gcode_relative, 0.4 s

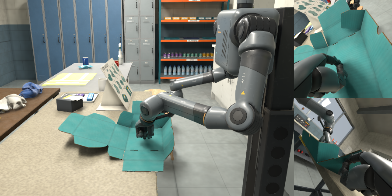R 379 -257 800, 40 54 -74, 43 60 67, 0, tips 35 77 95, 29 108 121, 6 40 64, -13 37 59. L 440 61 795, -2 4 -100, -38 92 5, 0, tips 35 -77 95, 30 -110 121, 6 -40 64, -13 -38 59. Base. Camera 408 1140 1325, 3 -96 -29, -100 -3 0

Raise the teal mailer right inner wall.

T1 G91 G1 X10.2 Y25.5 Z48.3 A-9.0 B6.2 C9.5 S0.0
T1 M100 (index) -0.4 2.0 -0.4
